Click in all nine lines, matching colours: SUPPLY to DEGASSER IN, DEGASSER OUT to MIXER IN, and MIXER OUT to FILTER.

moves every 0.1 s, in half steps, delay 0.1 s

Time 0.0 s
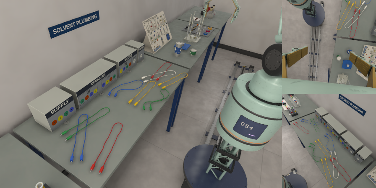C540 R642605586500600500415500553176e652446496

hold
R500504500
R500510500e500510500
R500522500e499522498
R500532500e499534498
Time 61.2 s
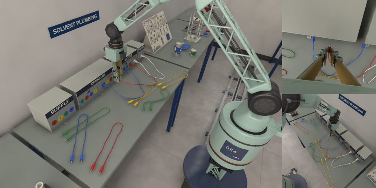C540 R467688511501600500553499585012e552533472

R487516510
R495504504
R499502503
hold
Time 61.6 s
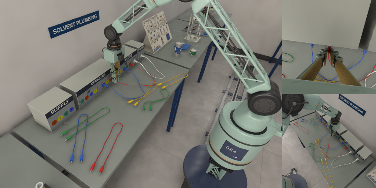C540 R465690512500600500553500585012e551535473

hold
R495502503
R489502505
R488502508
R488500508
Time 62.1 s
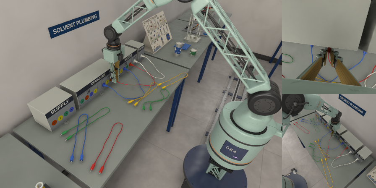C540 R463691513500600500553500585012e550537474

R486500509
R486500509
R483500510
R483500510
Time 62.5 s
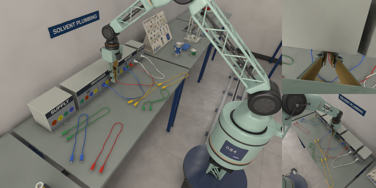C540 R461690514501600500552500585012e548539475

R486500509
R488502508
hold
hold
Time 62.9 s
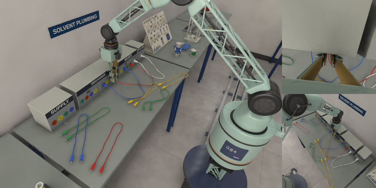C540 R461691515501600499553500585012e548539475

R495500503
R500500500
R502500499
hold
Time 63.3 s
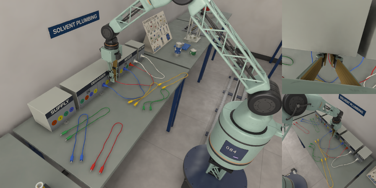C540 R461691515500600500552500585012e549538474

hold
R502500499499500498518
hold
hold
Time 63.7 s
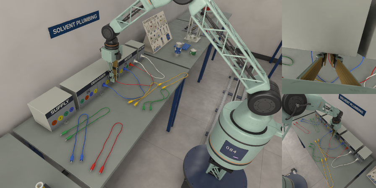C540 R461691515500600500552500585016e549538475

hold
hold
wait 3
R504496498
R512490492
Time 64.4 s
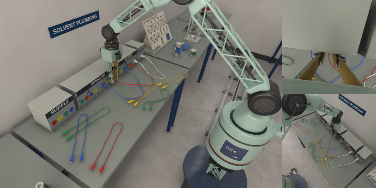C540 R461691514500600500552500585030e549538474

R527480483
R537472471
R529470458500494500500
R511474444500486500500
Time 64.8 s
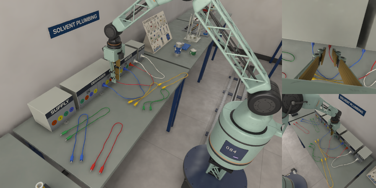C540 R467686510499600500552500585030e555530470

R482486429499478498500
R458496416498470496500
R444502409500466496500
R443500407499466498500
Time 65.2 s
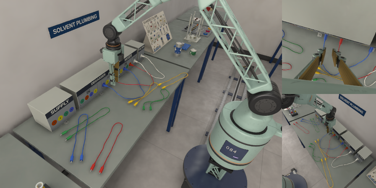C540 R462683493500600500535500594030e551530460

R443500407498466501500
R444502409498466501500
R442502405498466501500
R442502405499466503500
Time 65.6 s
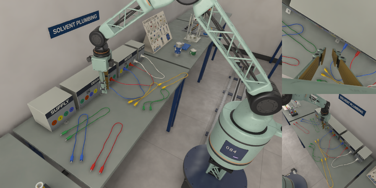C540 R449683472501600501509499600030e543535448

R443500407497466504500
R442498408497466504500
R442502408498466501500
R443500407498466501500
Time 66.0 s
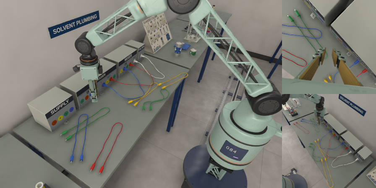C540 R436683452501600501483499598030e536541437

R443502407496466502500
R443502407497466504500
R443502407497466504500
R443500407497466504500
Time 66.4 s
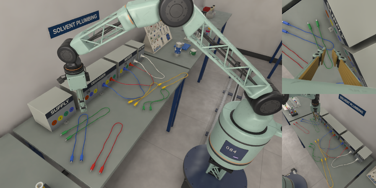C540 R424683431501600501457500590030e529549426

R442502410499468503500
R443502412499468503500
R451504424497472504500
R463506444497478504500
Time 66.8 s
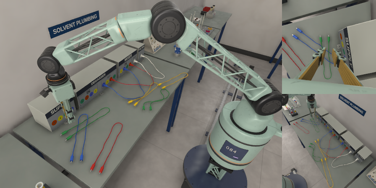C540 R411683411501600501436500577030e521561415

R471514472496488502500
R477522493496496502500
R486520504
R495510504499500503500
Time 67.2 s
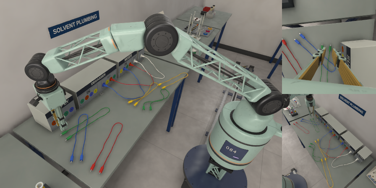C540 R405687406501600500430501571030e517568413

R497506504
hold
hold
hold
